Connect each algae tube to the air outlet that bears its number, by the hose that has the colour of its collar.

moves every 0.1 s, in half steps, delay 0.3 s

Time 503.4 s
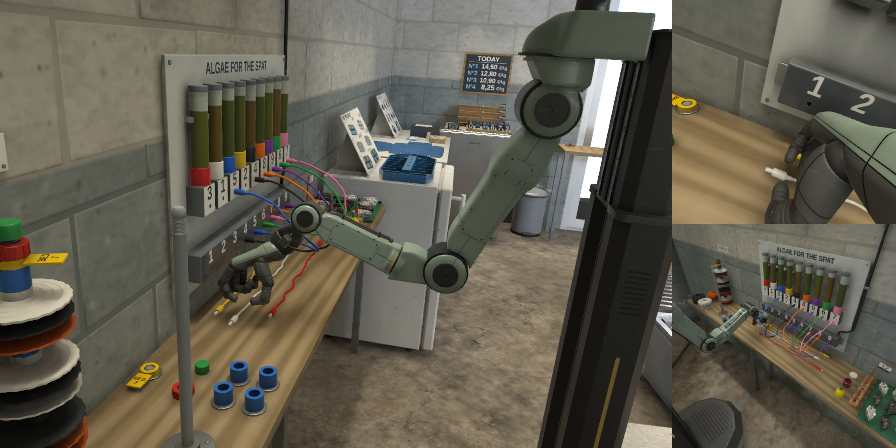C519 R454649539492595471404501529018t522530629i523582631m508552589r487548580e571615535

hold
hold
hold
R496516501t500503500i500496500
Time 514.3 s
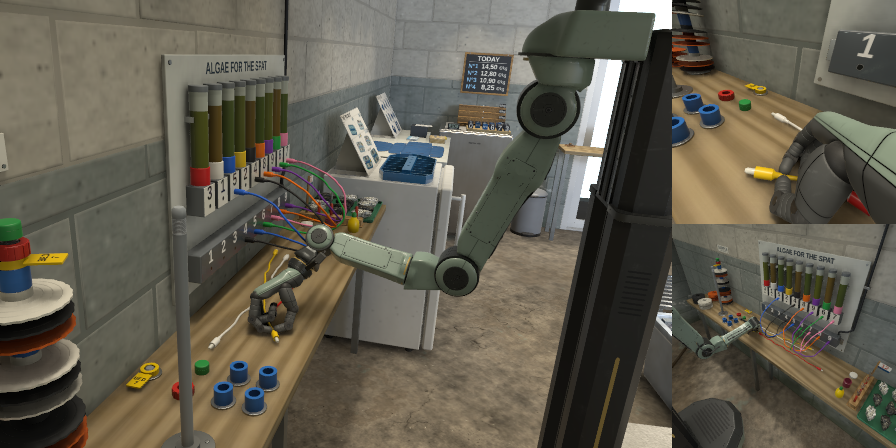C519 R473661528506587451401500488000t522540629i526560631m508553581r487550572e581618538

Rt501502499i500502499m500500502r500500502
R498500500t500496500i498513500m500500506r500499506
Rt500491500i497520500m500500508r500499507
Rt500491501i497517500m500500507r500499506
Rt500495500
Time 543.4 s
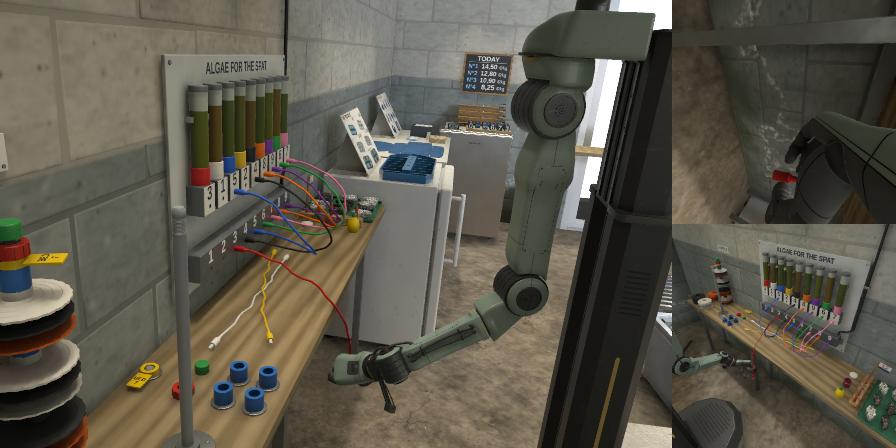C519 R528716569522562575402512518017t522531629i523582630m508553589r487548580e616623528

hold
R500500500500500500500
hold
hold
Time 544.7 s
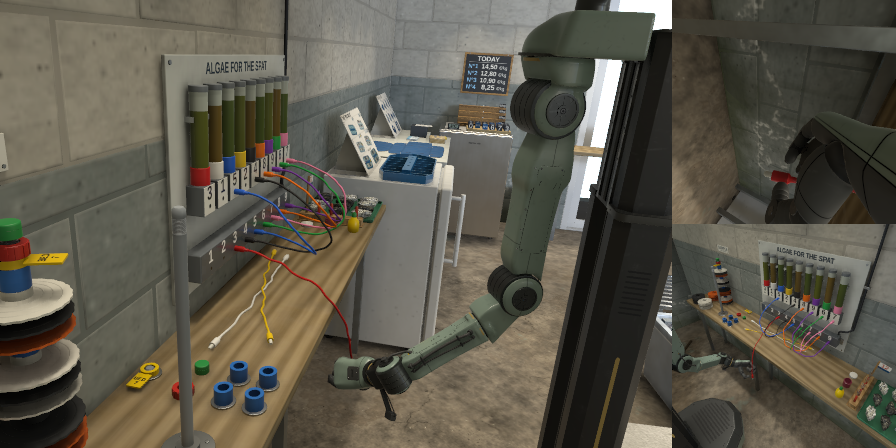C519 R528715569519548585402512515017t522531629i523582630m508553589r487548580e612623528

R500500500517494497500
R500500500509496498500
R500500500
hold
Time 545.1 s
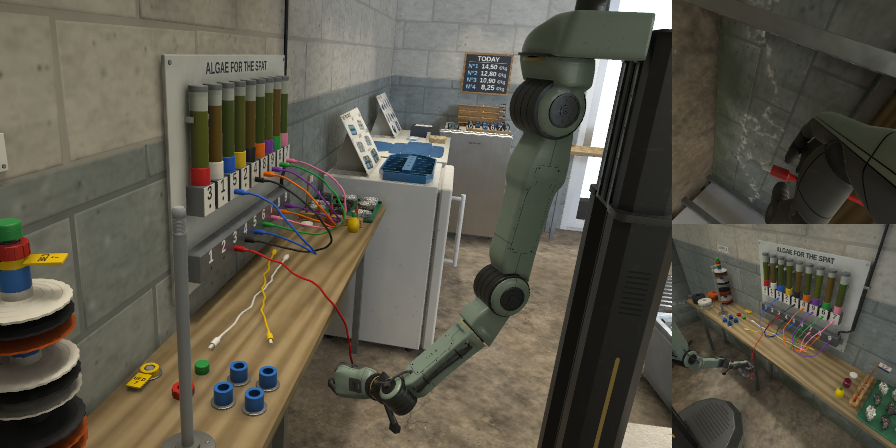C519 R527715569513530594401512510017t522531629i523582630m508553589r487548580e603623526

hold
hold
hold
hold
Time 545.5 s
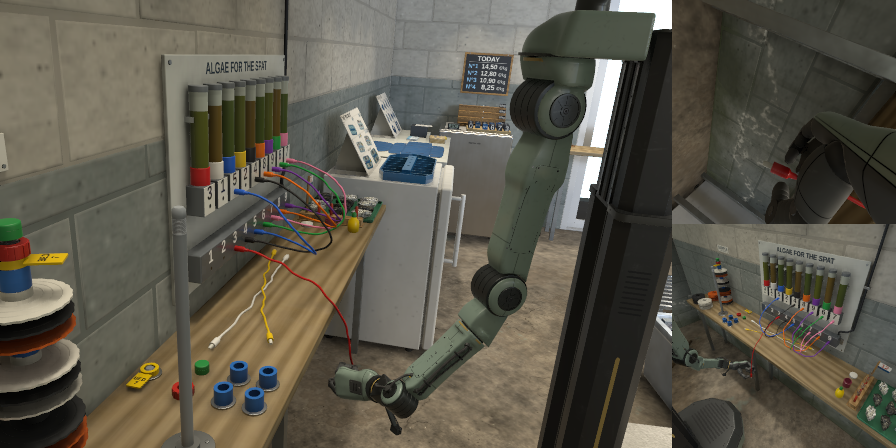C519 R527714569512528595401513509017t522531629i523582630m508553589r487548580e602623525

hold
hold
R501500506506500499500t500501499
R502500511513500499500t500505499i500496500
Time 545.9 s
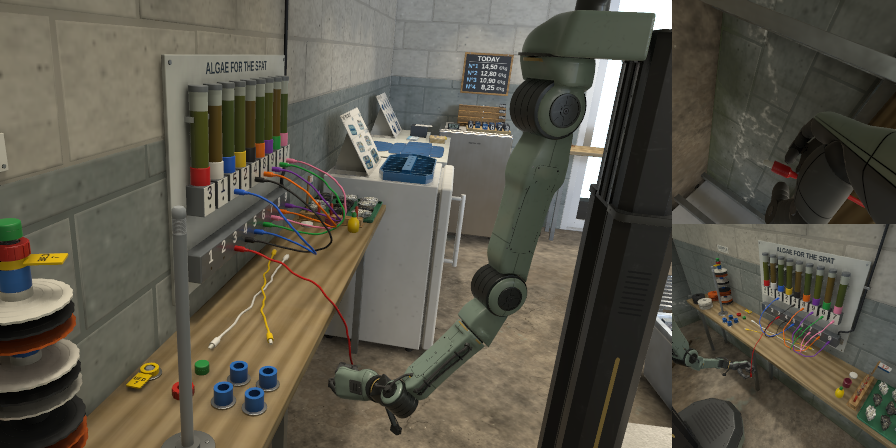C519 R528714569512528595401513509017t522531629i523582630m508553589r487548580e602623525

Rt500505500i501495500
R500500502i501495500
Ri501495500
Rt500501500i500495500
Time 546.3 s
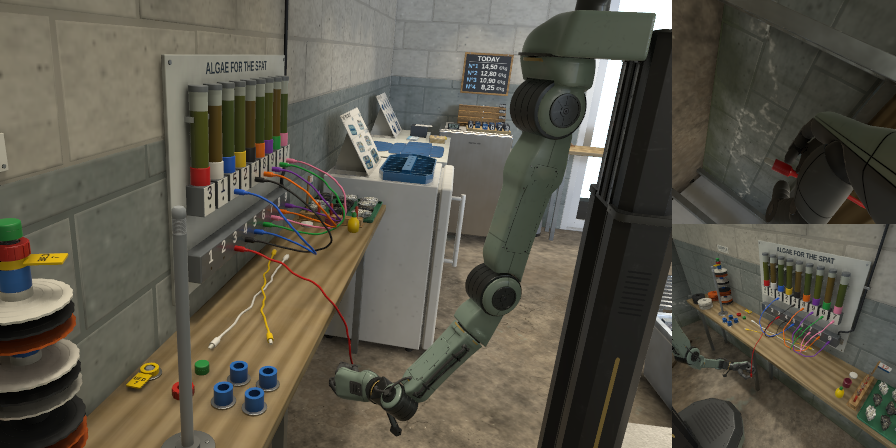C519 R528714571512522597401513510013t522534628i523580630m508553589r487548580e598622525

Rt500502500i500495500
Rt500503500i500495500
Rt500503500i501495500
Rt500503500i501495500
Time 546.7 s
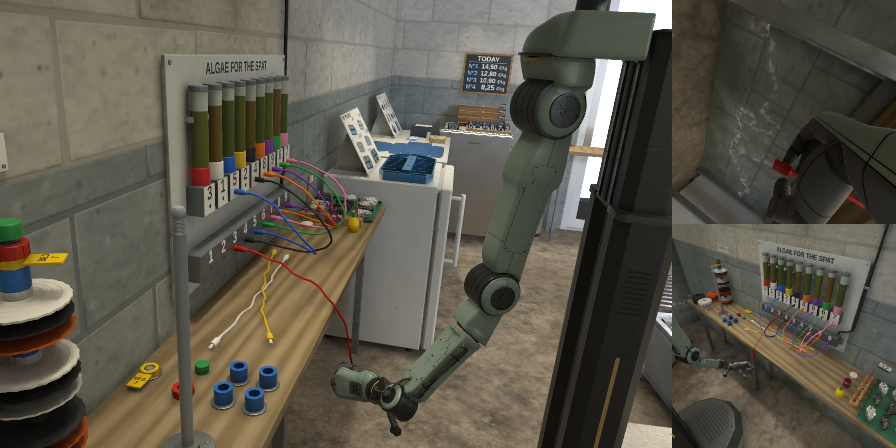C519 R528714571512522597401513510007t522536629i524573630m508553589r487548580e597622524

Rt500499500i500499500
Rt500503498i500497498m500500498r500500499
Rt501507496i501494496m500499496r500500496
Rt501510495i502492495
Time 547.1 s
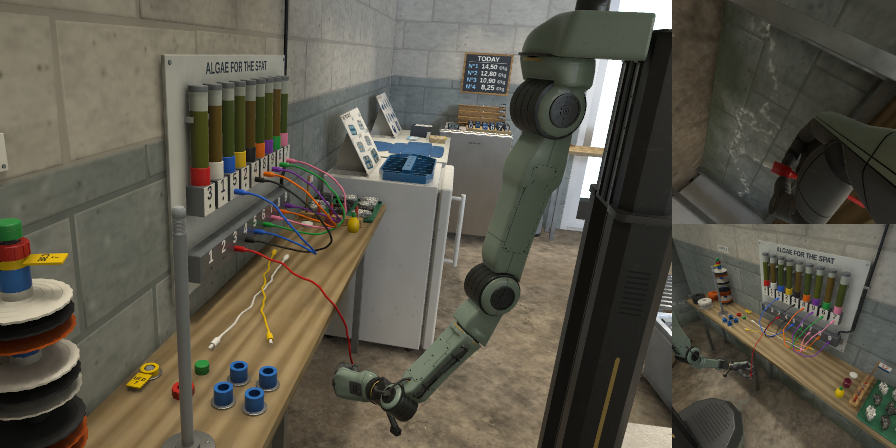C519 R528714571512522597401513510003t522539629i525569631m508553589r487548580e597622525

Rt501510496i502490496m500500496r500500496
Rm500500496r500500497
Ri501491496m500500496r500500497
R500498500t501510496i501491495m500500496r500501497
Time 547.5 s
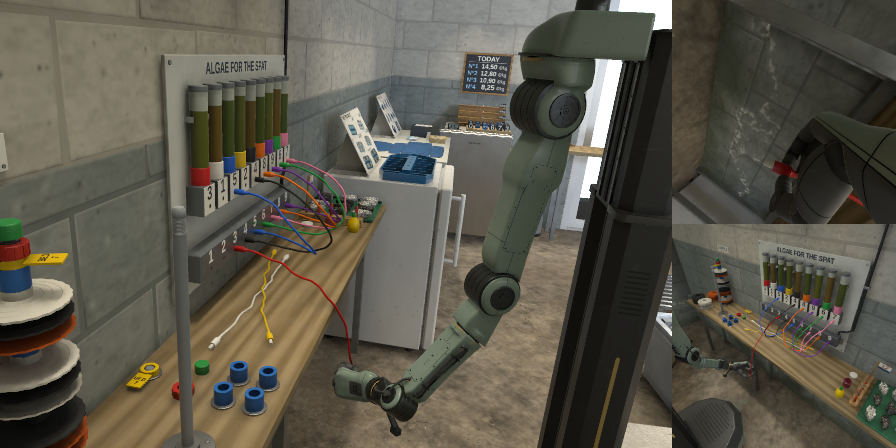C519 R528714571512522597401513510000t522541627i525567630m508552585r487548575e597622525

R504488493498502502500t502511495i502490494m500500496r500501497
R508472483495504505500t502513495i502488494m500500496r500501497
R509464477492504507500m500501497r500501497
R511458476490506508500
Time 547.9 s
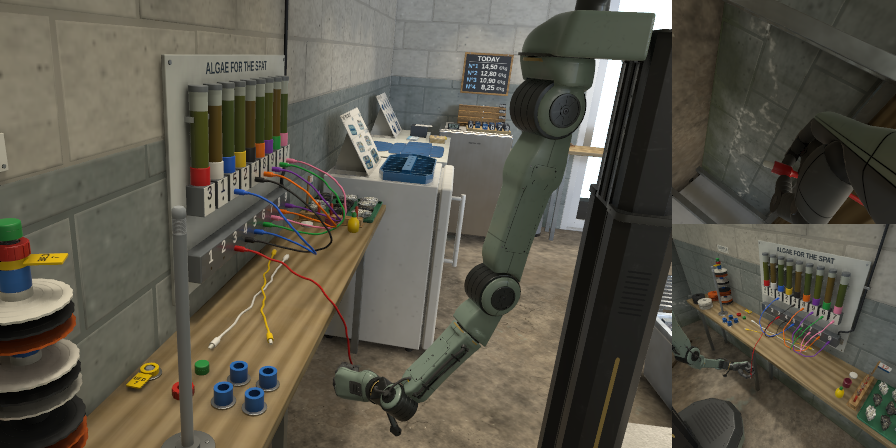C519 R528714571513523597401513510000t522541628i525567630m508552580r487549572e598622525

R512450470488508510500t502512495m500502499r500501498
R513444466488508510500
R512440464488508510500
R508434461483510511500
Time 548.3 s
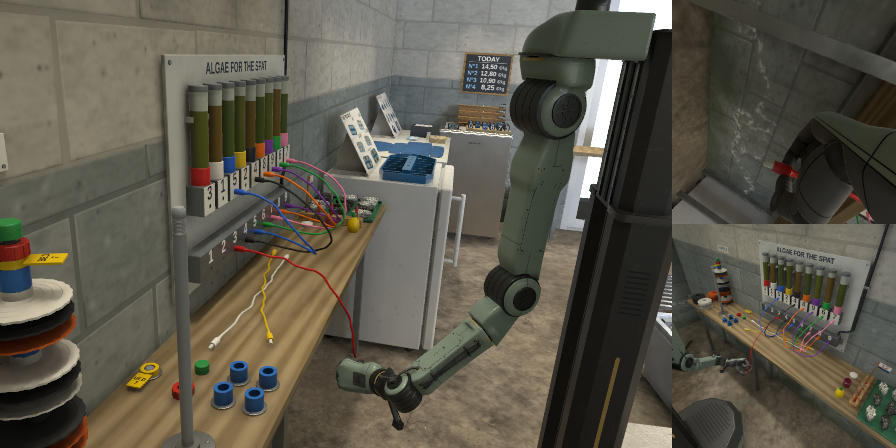C519 R530706565515530594401508513000t522541628i525567630m508553577r487550568e610623527

R503428456481512514500
R498420453476514515500
R490416449472514517500
R484416448472514517500
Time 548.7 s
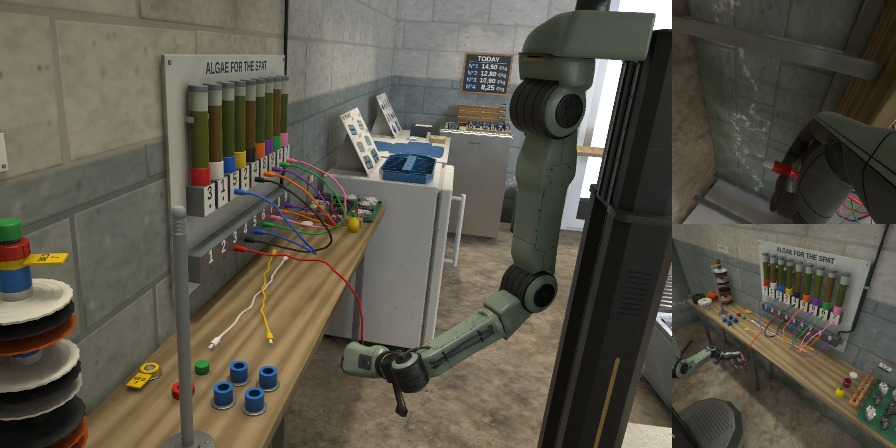C519 R532690555518546587402500520000t522541628i525567630m508554576r487551567e623623533

R478420450472514517500
R473422453470512518500
R468424457472512519500
R465426460473516521500
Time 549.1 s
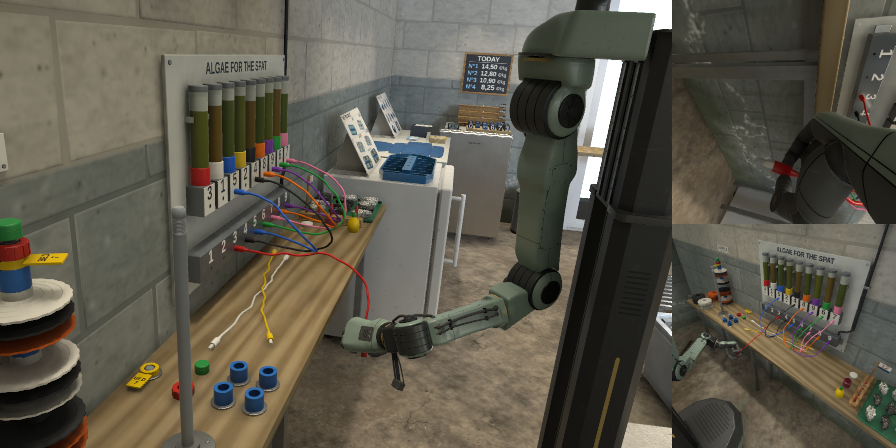C519 R530675544519563575404494529000t522541628i525567630m508554576r487551567e625622535

R463428464475516521500
R460430467477516524500
R457434471479518524500
R454436474483518525500
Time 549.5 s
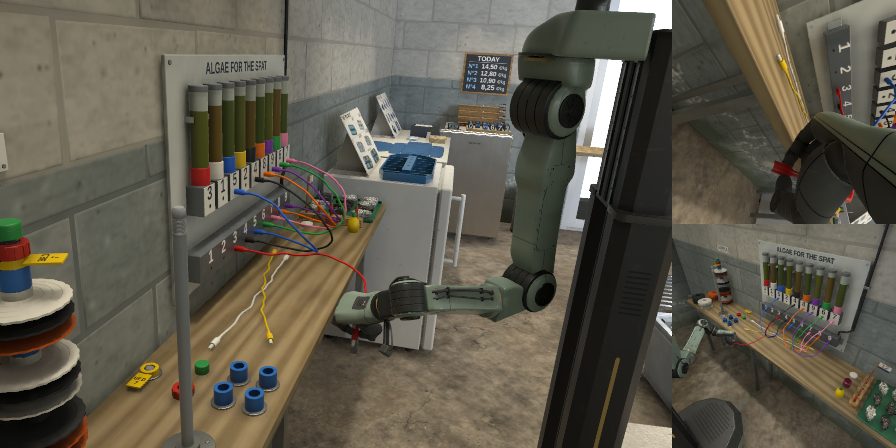C519 R523659534514581557409487540000t522541628i525567630m508554576r487551567e621623533

R452438478484518527500
R451442480484520527500
R450442484484520527500
R450442487488520528500
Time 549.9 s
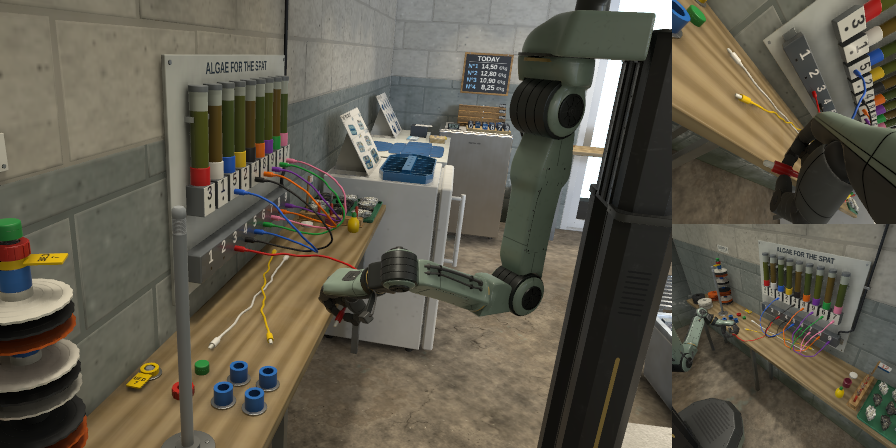C519 R513645527504590543419478554000t522541628i525567630m508554576r487551567e612623528

R449442489490522529500
R448444493490524527500
R447442499492524527500
R446442503494524527500
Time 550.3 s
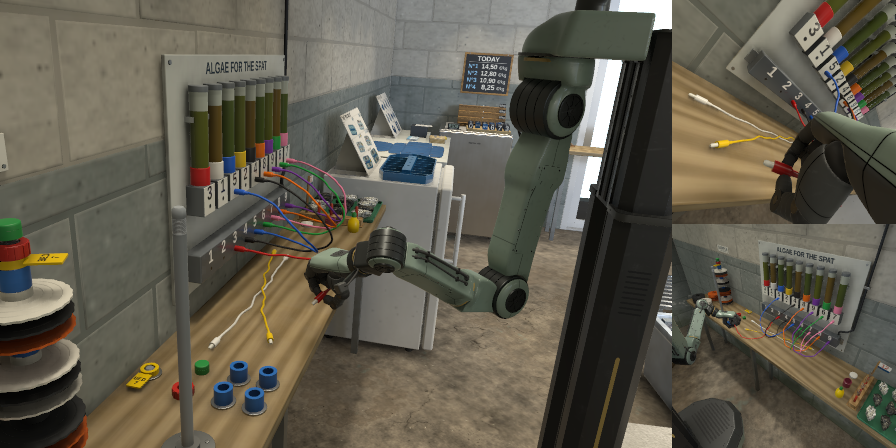C519 R501632523490594533435469569000t522541628i525567630m508554576r487551567e601623523

R445442509497526526500
R446442515499528524500
R446442522503530523500
R448444526506530522500
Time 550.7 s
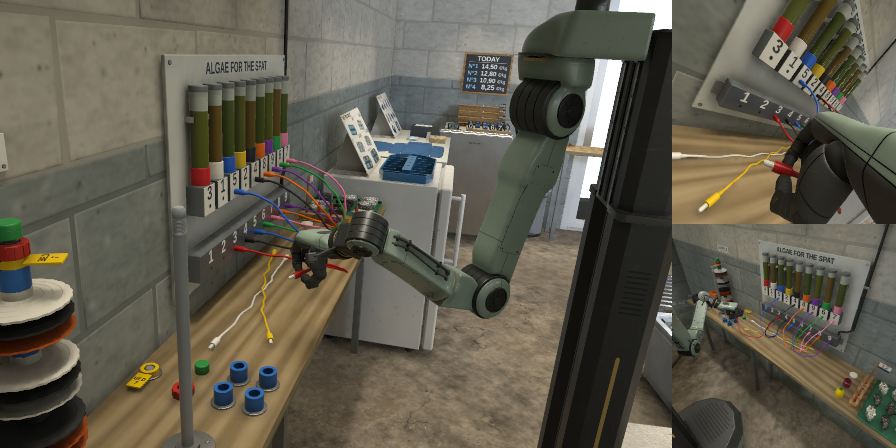C519 R487618524475592531459461583000t522541628i525567630m508554576r487551567e585619515

R447446530506530522500
R446448532506530522500
R446448532506530522500
R446448534506530520500
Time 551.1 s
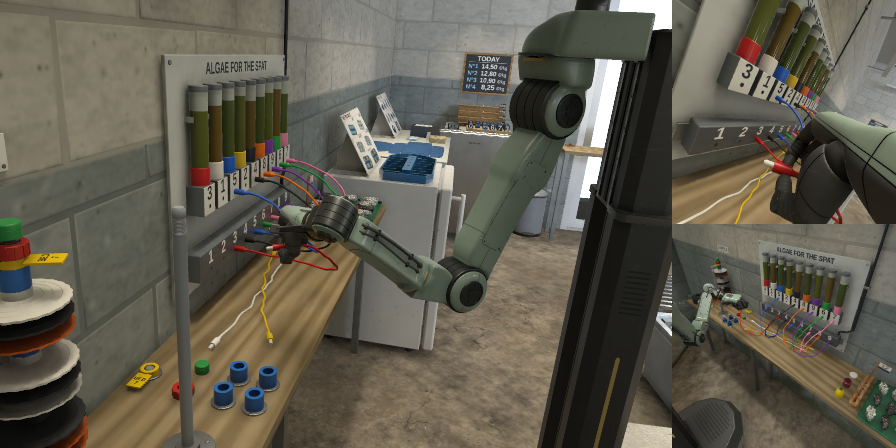C519 R476606529469587539483455588000t522541628i525567630m508554576r487551567e574614511

R442450535506530520500
R439462530505524517500
R439480528503518513500
R446496522502512509500
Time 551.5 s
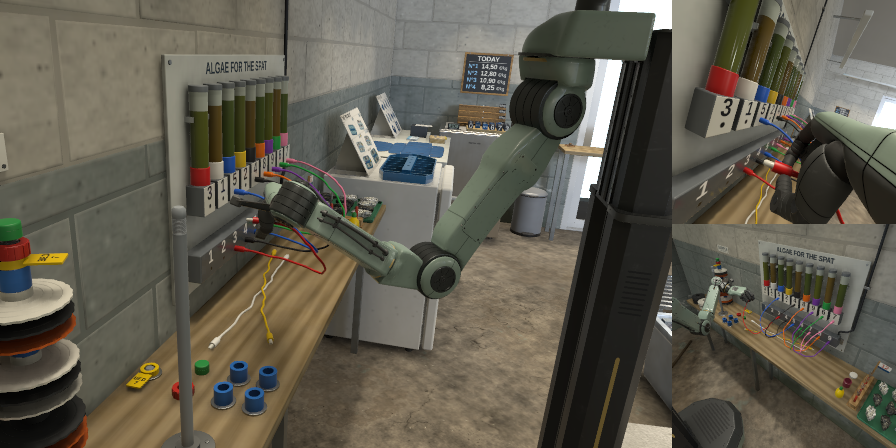C519 R462593538466579552515450586000t522541628i525567630m508554576r487551567e554603507

R454506513
R470510508500500502500
R483506505
R494502501500500500500
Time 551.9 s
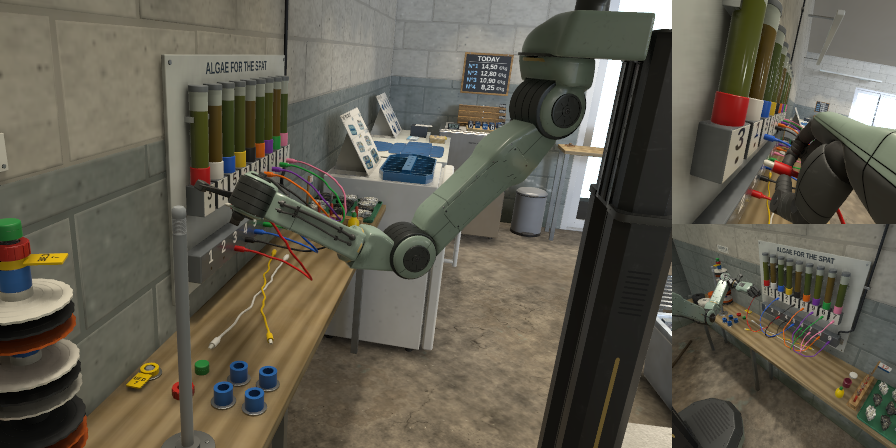C519 R450591542467575556527450582000t522541628i525567630m508554576r487551567e543594507

R498500500
hold
hold
R498500502499502496500
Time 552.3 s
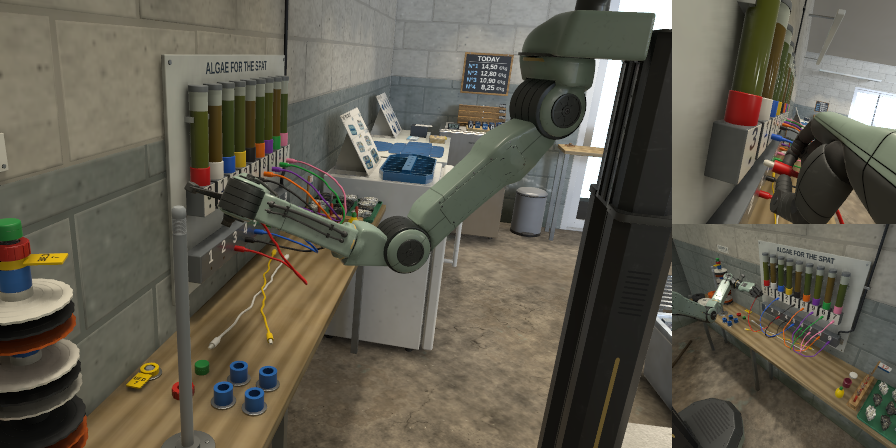C519 R448592543467575557527450582000t522541628i525567630m508554576r487551567e541592508

R496500501497506493500
R494500501496508491500
R494500501496508489500
R494498501496506489500
R496500501496506491500
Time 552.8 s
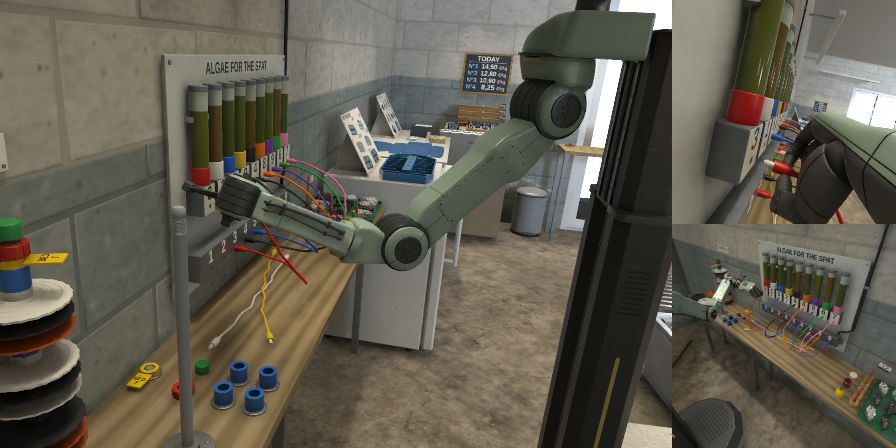C519 R447592543469577557528450582000t522541628i525567630m508554576r487551567e540590507

R496500501496508491500
R494500501496508491500
R487500501498506491500
R483500505497504493500
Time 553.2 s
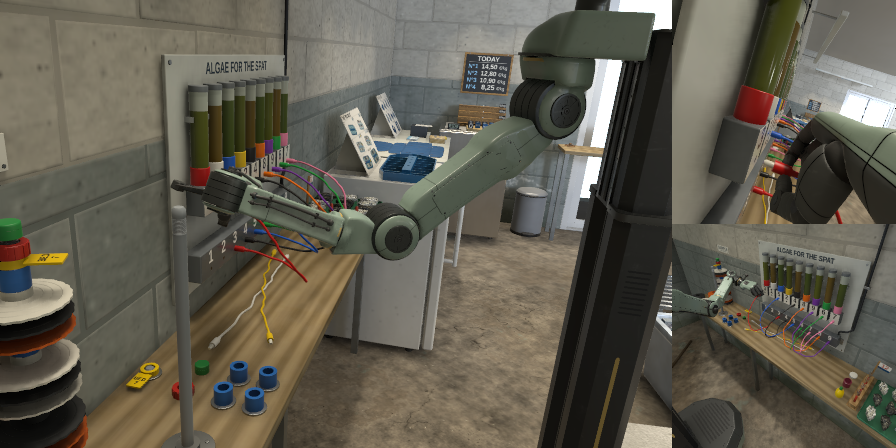C519 R447593543479580556528450582000t522541628i525567630m508554576r487551567e535585507

R483498505
R487498503
R492498500500500500500
Rt502511496i503488493r500501500
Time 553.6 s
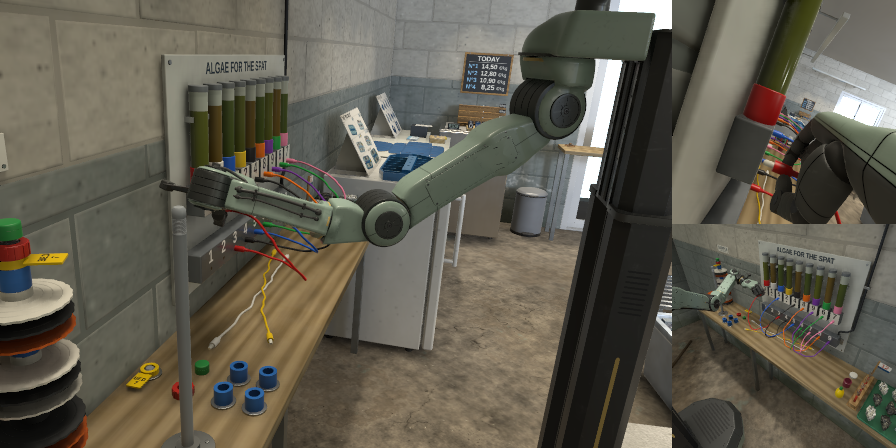C519 R444593544486582555529450582000t522541628i525567630m508554576r487551567e529577507

R496498499
hold
Rt501510496i496490494
hold
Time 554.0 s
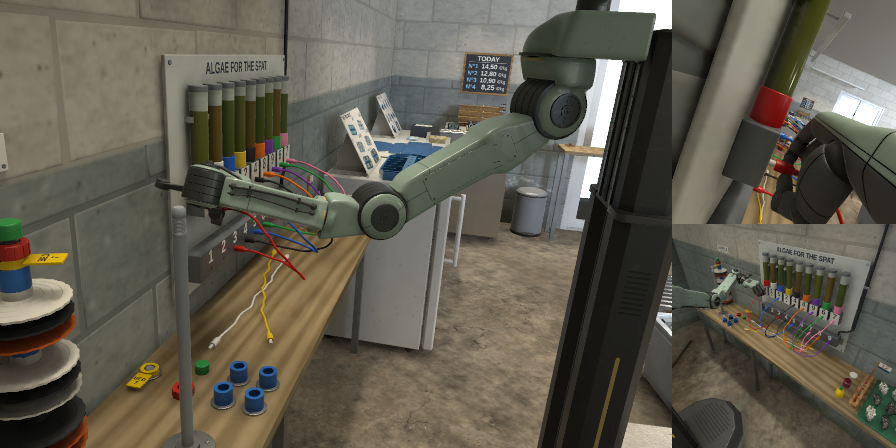C519 R443593544487583555530450582000t522545627i529564630m508554576r487552567e528575507

hold
Rt503510495i502489494
hold
hold
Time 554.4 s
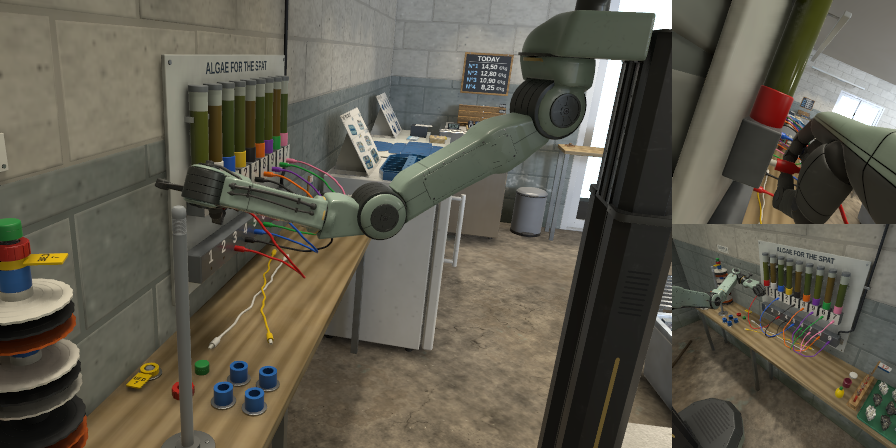C519 R443593545487583555530451582000t521546627i525563630m508555575r487552567e528575507

hold
R491494494
R487494493t503517491i499484488m500499501r500500501
R485494495501498504500t504522487i501479484
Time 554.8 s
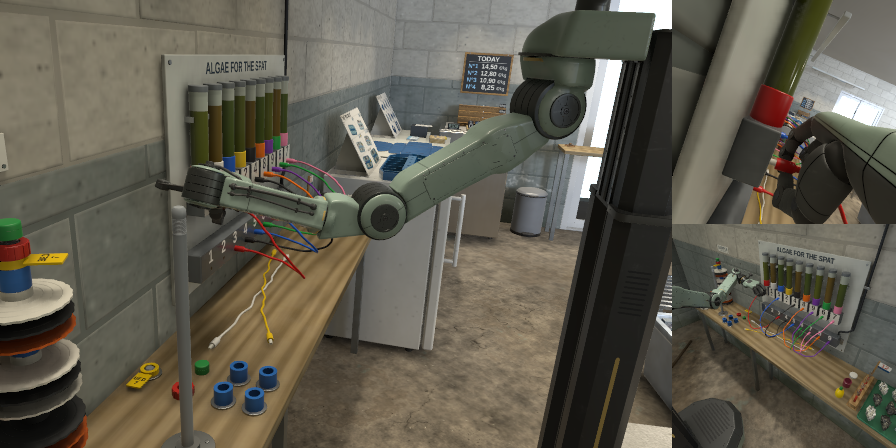C519 R443593545488583555530451582000t522547627i529562630m508555575r487552567e528575507

R480494498501498506500t505523487i502478483
R478494499503498507500t505523486i504477482m500499501
R478492499503498507500t506524486r500500499
R478490499503496507500
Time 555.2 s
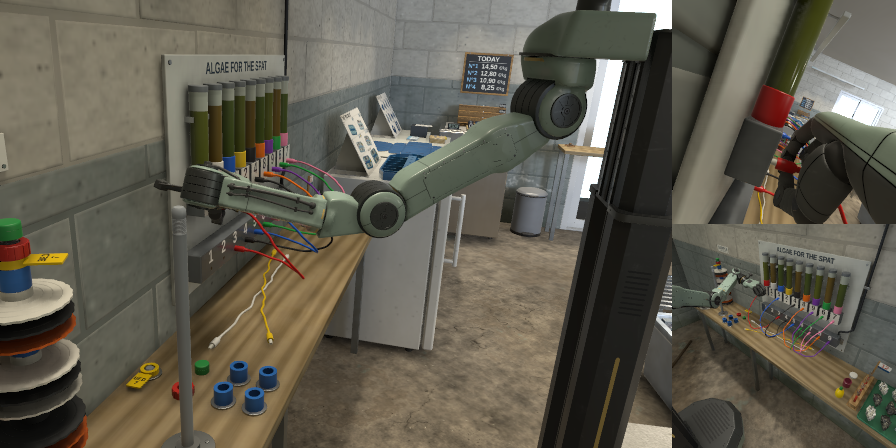C519 R442593544487583555530451581000t521548627i526561630m508555575r487552568e527574507

R478490499503498507500t507524485i506477481
R480488500i506477480
Rt508524484i506477480
R491488496
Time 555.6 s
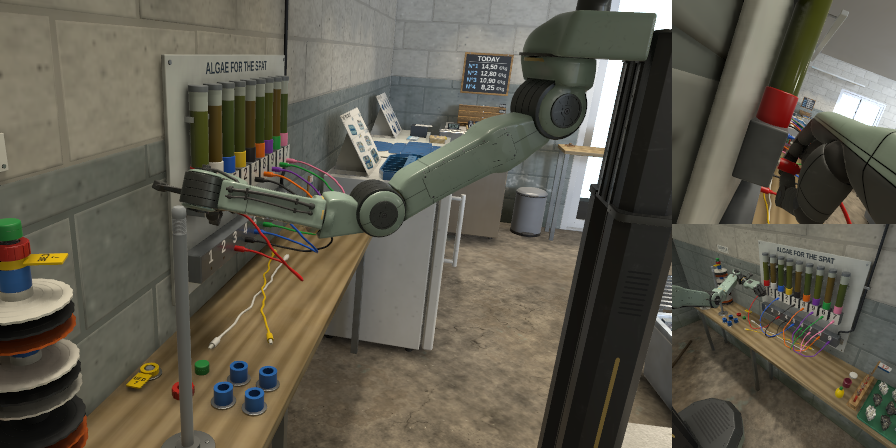C519 R440594545483581556531451581000t519549628i526560631m508554574r487552567e527574507

hold
hold
hold
R496494497t508524484i506478481
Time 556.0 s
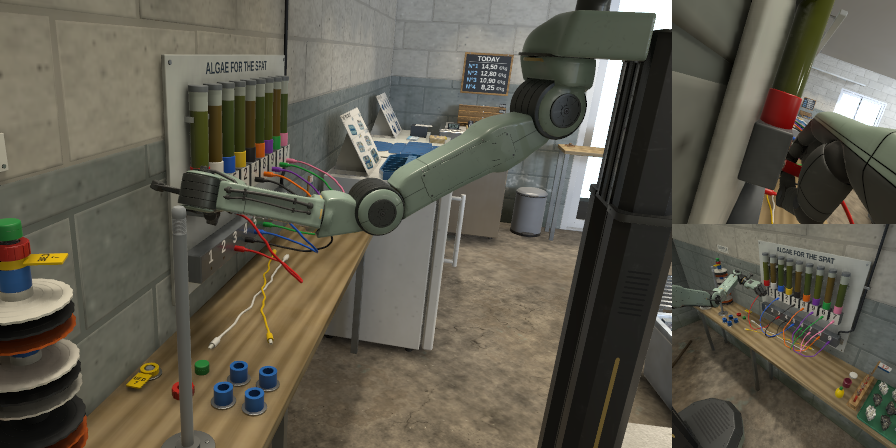C519 R438594545482581556532451581000t519549628i525560631m508555574r487552567e526572507

R504498499t506515490i503487488m500500503r500499503
R506498499t504499498i500504496m500500507r500498506
R505498497t503489501i498515499m500498509r500497511
R505496497500500500500t502488502i498514500m500498514r500497508
Rt501490501i498511500m500499513r500499506
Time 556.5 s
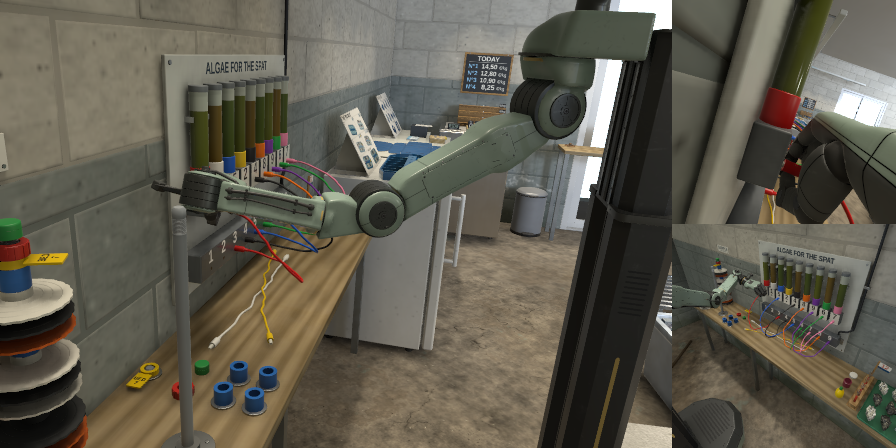C519 R439594545481580556532451581000t519549628i526560631m508555574r487552568e527574507

Rt500496499i499504500m499500510
Rt500499499i500501500m499501508
R508500500502496502500i500499500
R519492496503492505500t500501500
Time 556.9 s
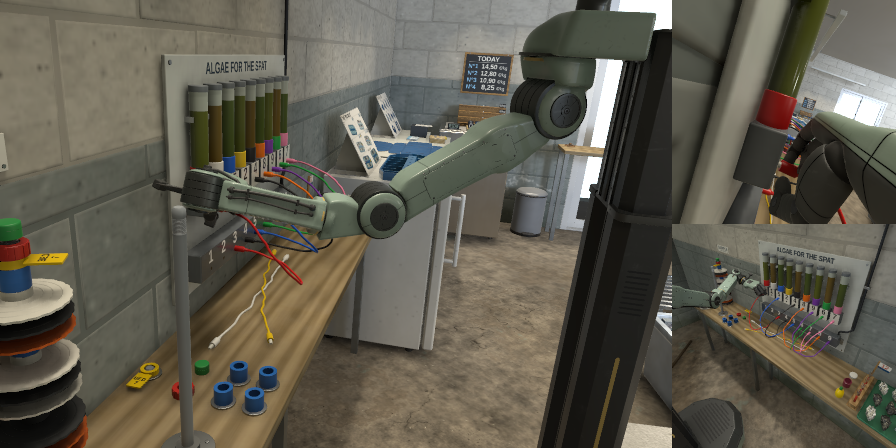C519 R440593544481580556532451581007t522537630i524575630m508552587r487548579e527574507

R526490493503490507500
R526488491503492507500
R517492495m500500497
R506498499m500500496
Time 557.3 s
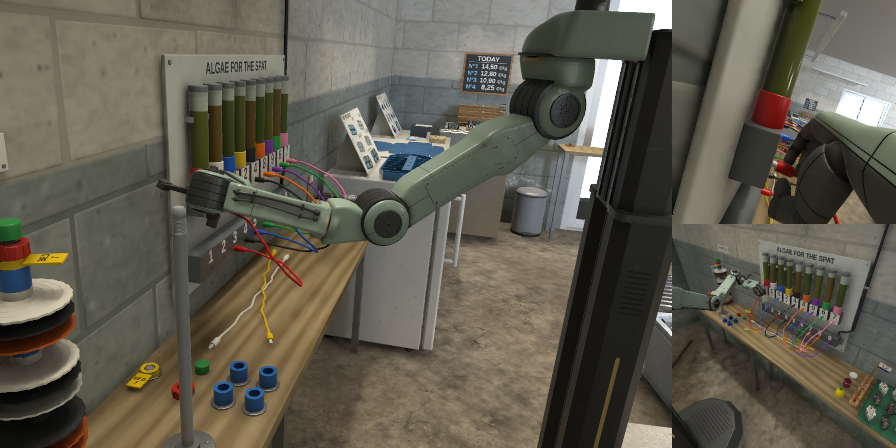C519 R441593544479580557530450581009t522537629i523576630m508553594r487548580e530579507

R500500500500500500500m500499497
Rm500500498
hold
hold
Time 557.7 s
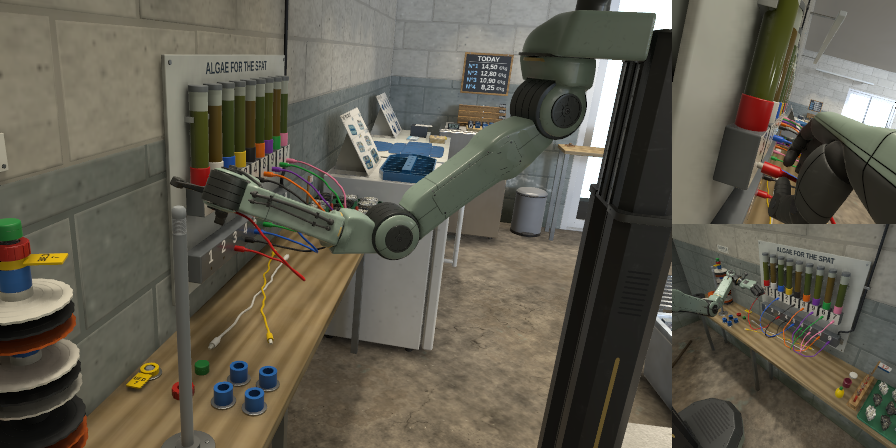C519 R445591543474578557529450582008t522537629i524576630m508553591r487548580e535585507

hold
Ri500499500
R500502500t500503500i500496500
R500502500t500504500i500495500
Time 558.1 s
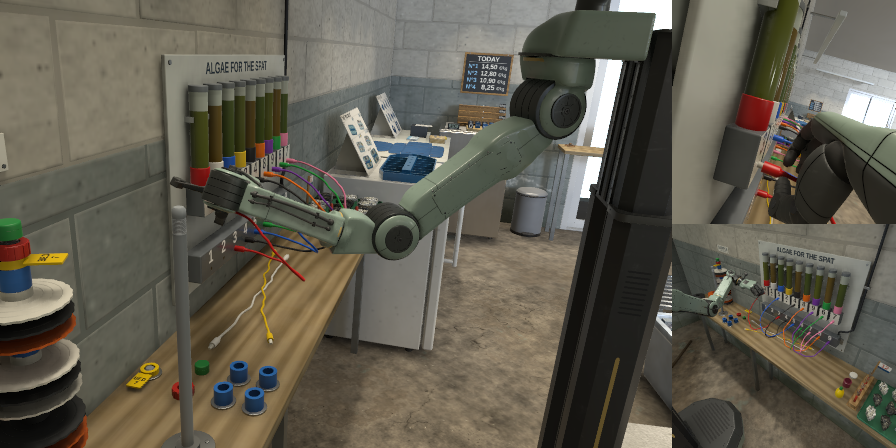C519 R445591543474578556529450582008t522537629i524576630m508553590r487548580e535585507

Ri500495500
Rt500503500i500495500
Ri500495500
Rt500503500i500495500
Rt500504500i500495500
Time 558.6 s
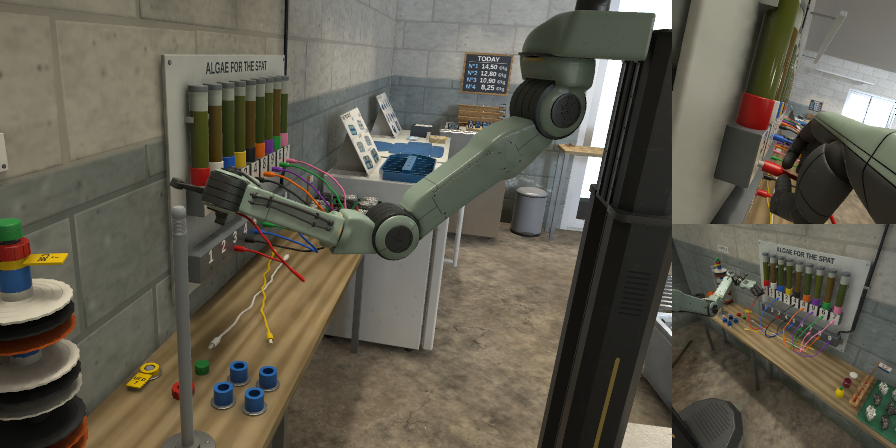C519 R445591543474578556529450582002t522541629i524571631m508553589r487548580e535585507

R498500500t501502498i501497498
R488500500t502512494i502488493m500500497r500500497
R480500498502502502500t503520488i504481487m500500496r500500496
R476498499501504504500t505525485i505476483m500500496
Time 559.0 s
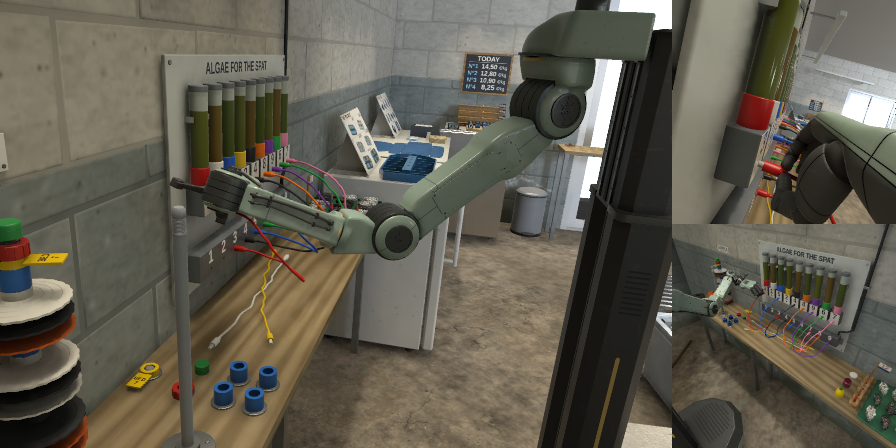C519 R445591543474578556529450582000t522543629i525566631m508553589r487548580e535585507

R472500498500504502500m500500496r500500496
Rm500500496
R478500497500498500500m500500496r500500497
Rt508522486m500500496r500501497
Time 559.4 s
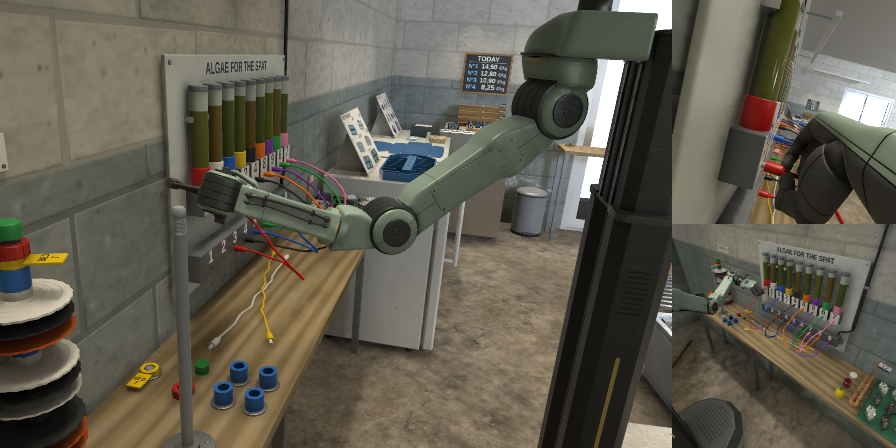C519 R443591543475578558532450581000t518546627i525567631m508553585r487548576e533582506

hold
Ri506475483m500500497r500501497
Rm500501497r500501497
hold
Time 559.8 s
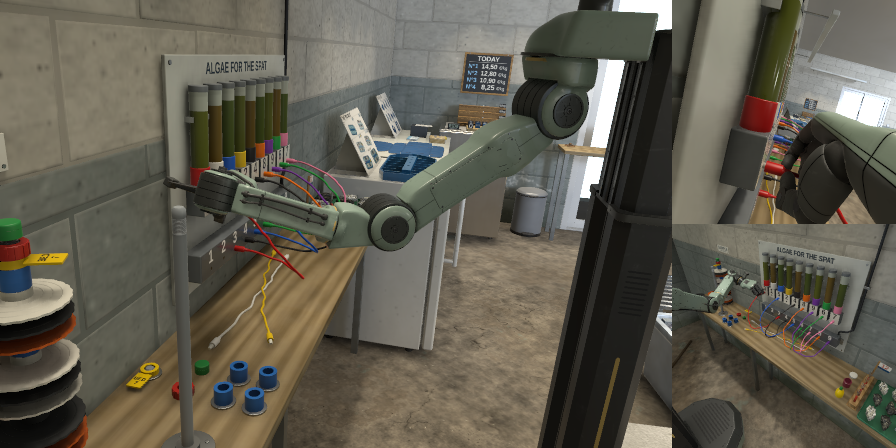C519 R443591543475578558533451580000t518547627i525567631m508553580r487549572e532580506

R478502499r500501498
R480500496
R477500493
R475500495
